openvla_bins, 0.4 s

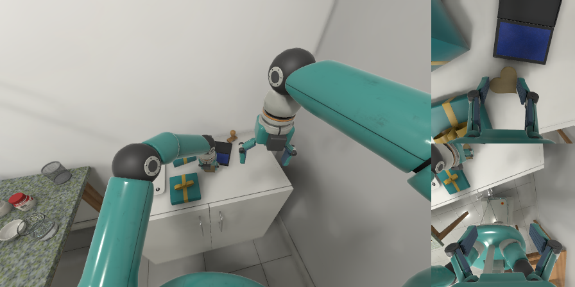R 125 47 443, 0 70 71, 100 5 -5, 96. L -31 113 816, 3 47 88, 100 7 -7, 54. Camera 700, 0 -70 -71

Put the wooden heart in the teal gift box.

128 128 128 128 128 128 255 95 72 105 129 141 142 134
